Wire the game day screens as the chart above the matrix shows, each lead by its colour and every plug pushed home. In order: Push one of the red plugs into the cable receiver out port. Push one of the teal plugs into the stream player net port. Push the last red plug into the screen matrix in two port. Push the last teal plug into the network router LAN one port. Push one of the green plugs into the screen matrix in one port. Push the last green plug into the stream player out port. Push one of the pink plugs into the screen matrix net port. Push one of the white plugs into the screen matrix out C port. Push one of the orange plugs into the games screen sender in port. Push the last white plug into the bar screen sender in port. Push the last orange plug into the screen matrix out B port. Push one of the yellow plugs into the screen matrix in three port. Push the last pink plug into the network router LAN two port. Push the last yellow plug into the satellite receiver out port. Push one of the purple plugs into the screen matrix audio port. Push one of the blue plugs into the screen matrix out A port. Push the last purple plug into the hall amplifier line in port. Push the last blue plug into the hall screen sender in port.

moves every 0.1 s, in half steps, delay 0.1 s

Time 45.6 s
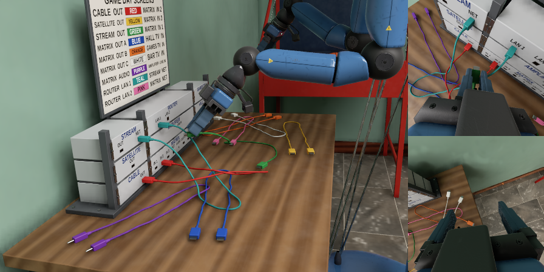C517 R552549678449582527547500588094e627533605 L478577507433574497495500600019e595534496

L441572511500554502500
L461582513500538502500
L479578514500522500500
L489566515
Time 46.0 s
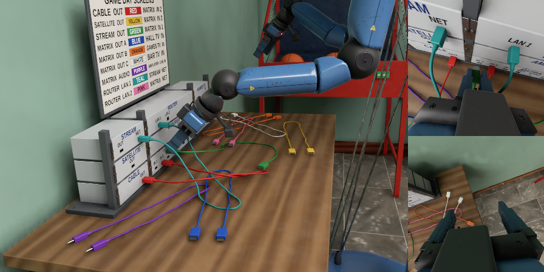C517 R552549678449582527547500588094e627533605 L467592510435573519528500596019e582532496

L493552513
L495532508
hold
hold
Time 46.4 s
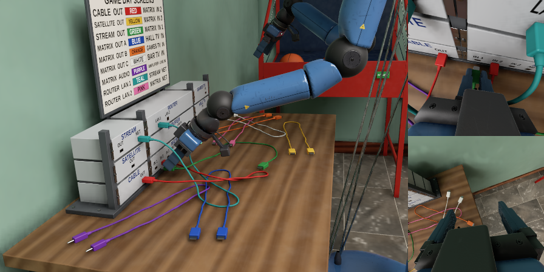C517 R552549678449582527547500588094e627533605 L465601512435573521531500595019e578531496

hold
hold
L492500503
L483502507498502498500
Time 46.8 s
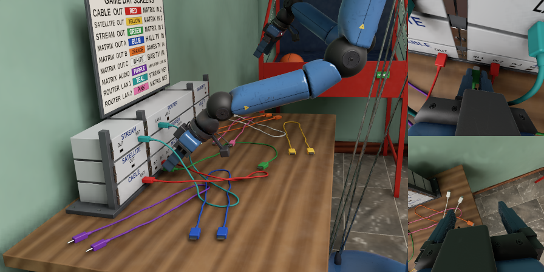C517 R552549678449582527547500588094e627533605 L464601512435573521531500595019e577531496

L481500506
L486500505
L488500503
L490498503
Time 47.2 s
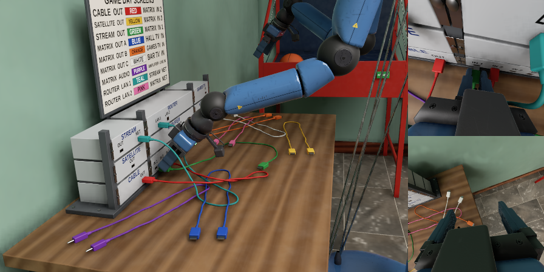C517 R552549678449582527547500588094e627533605 L461602513436574521532500595019e573530497

L490498503
L488498505
L486498505
L484498505
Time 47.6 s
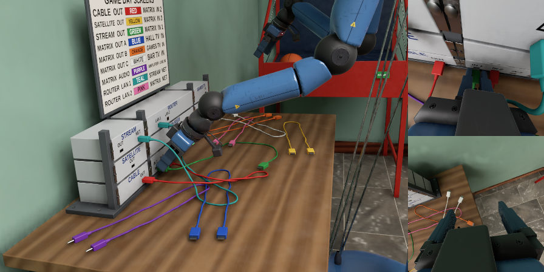C517 R552549678449582527547500588094e627533605 L460602513437575521531500595019e572529497

L479500506
L479500506
L479500506
L486500505
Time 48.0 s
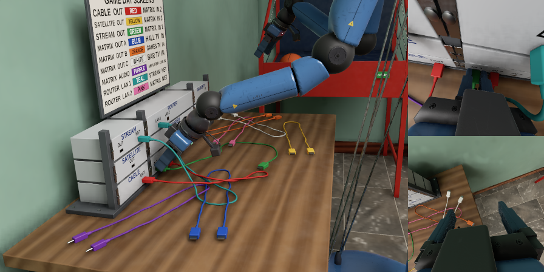C517 R552549678449582527547500588094e627533605 L459602514437575521532500595019e570529497

L498500500
L506498497
L508498497
L508498499
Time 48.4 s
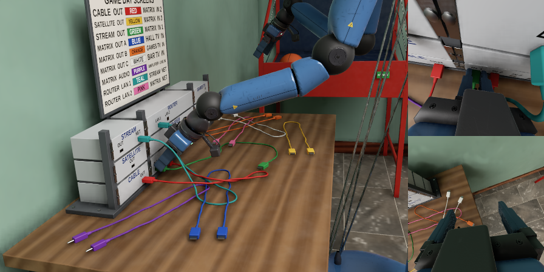C517 R551549678449582527547500588094e627533605 L459602514436574521532500595019e572530497

hold
hold
L508498499500500498510
L508498499500500498508
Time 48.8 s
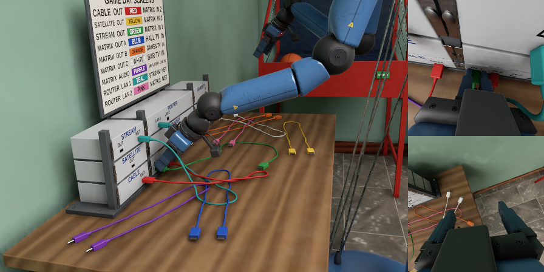C517 R552549678449582527547500588094e627533605 L459602514436574521532500595019e571529497

hold
hold
L502498498
L510494497
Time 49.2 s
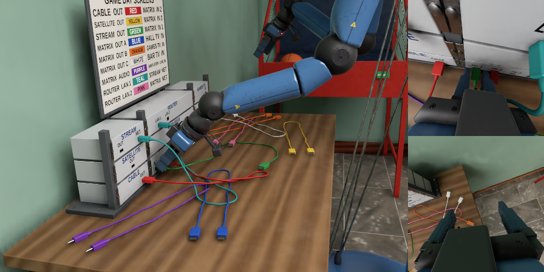C517 R552549678449582527547500588094e627533605 L461601513436574521531500595027e572530497

L523488492
L539478487
L554466484500498500505
L570452484500492498500
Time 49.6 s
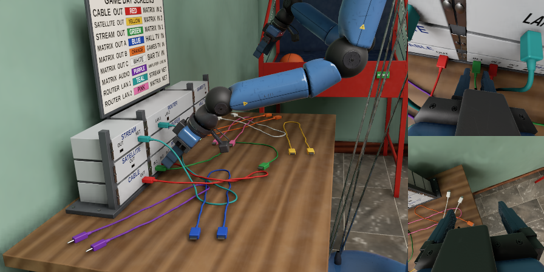C517 R552549678449582527547500588094e627533605 L468597511436574521531500595027e583532496

L577438489500482498500
L574424502498470496500
L569416514499460492500
L574422522499454492500
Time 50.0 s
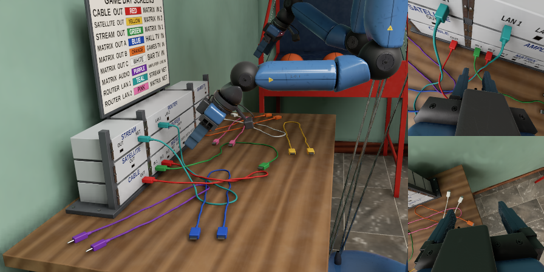C517 R552549678449582527547500588094e627533605 L483583510436576509515500599032e598534495

L584438527501448492500
L596460530501444490500
L604480533503442490500
L604502533505442490500
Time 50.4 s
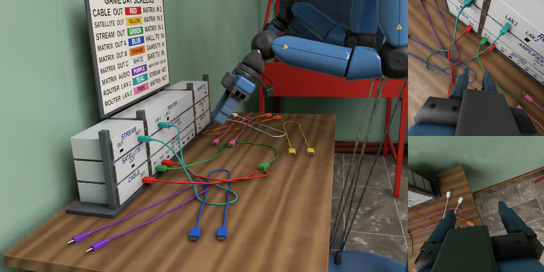C517 R552549678449582527547500588094e627533605 L506571517444581482470500595032e608533490

L604524531505442490500
L596550530505446490500
L584574527505450492500
L570586522505456492500
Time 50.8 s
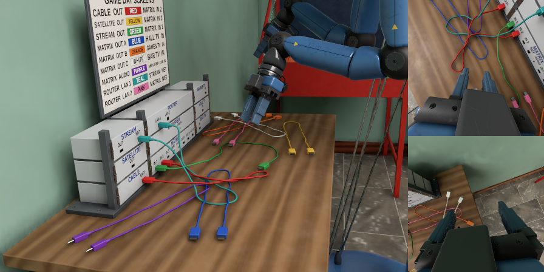C517 R552549678449582527547500588094e627533605 L526580523460585466434499575032e607533487

L555590517504466494500
L533580509502480496500
L516564501502492498500
L506536499
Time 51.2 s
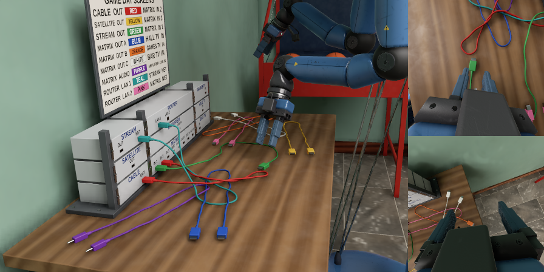C517 R552549678449582527547500588094e627533605 L534598525468586461422500563032e604533489

hold
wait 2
L500500500
L500502498500498500500
L495516486500494500500
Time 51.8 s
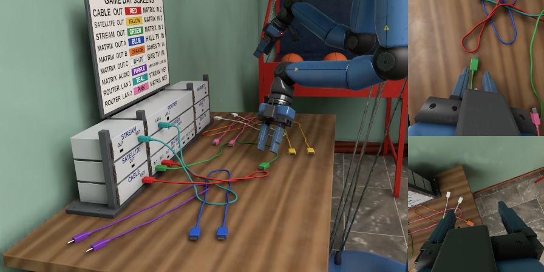C517 R552549678449582527547500588094e627533605 L535599525468586461422500563032e605533489

L490528473500492500500
L490530475500494500500
L491526485
L493520491
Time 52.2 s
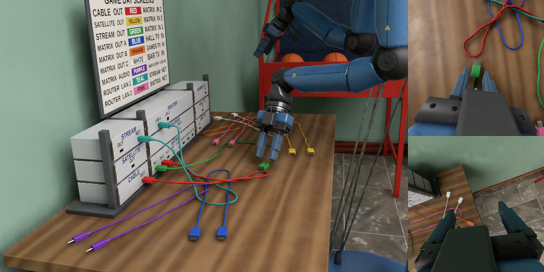C517 R552549678449582527547500588094e627533605 L533605521470587460419500559032e604533490

L497514494500500500468
L498506496
hold
hold
